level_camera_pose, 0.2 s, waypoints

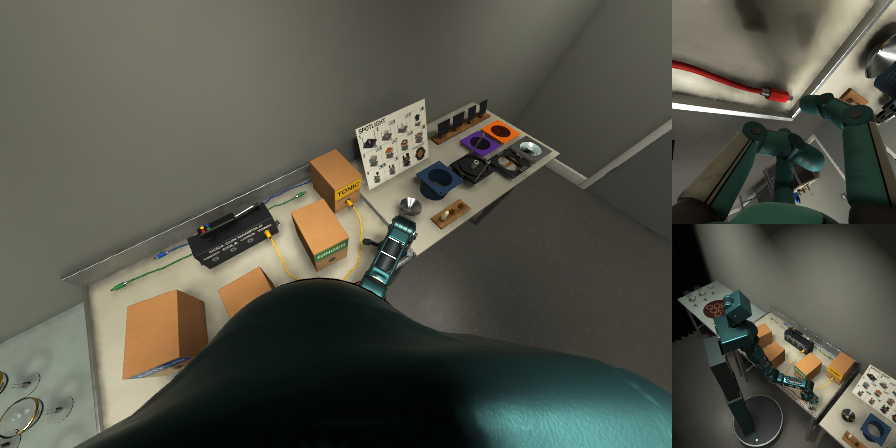R 235 802 360, 41 86 31, 68 -52 53, 40, tips 0 30 107, 24 14 153, -24 14 152. Base. Camera 1706, 0 86 51, 100 0 0
R559700340541586531568448553040t500500500i500500500m500500500 B500500500

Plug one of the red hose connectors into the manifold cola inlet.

R558707340541586531568448553040t500500501i500501500
